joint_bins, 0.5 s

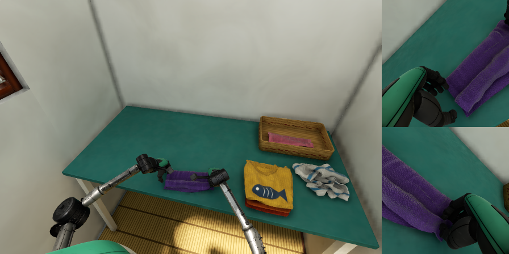R joints 91 27 -58 79 52 -76 29, 708 -87 822, -1 3 -100, 97 26 -1, 7, tips 16 43 119, 21 62 123, 4 68 123, -12 69 122, -27 72 109. L joints 96 38 -61 93 54 -87 45, 664 145 862, -3 0 -100, -100 2 3, 44, tips 15 -17 124, 21 -76 125, 4 -77 125, -13 -77 122, -27 -79 110. Torso joints 99. Base. Camera 141 -189 1651, 74 25 -62, 30 -95 -4

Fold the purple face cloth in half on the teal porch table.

129 126 128 124 128 129 126 0 127 125 131 128 126 128 128 124 129 128 121 128 128 121 128 128 128 128 128 128 128 128 117 128 128 128 128 128 128 128 128 128 128 128 128 128 128 128 128 128 128 128
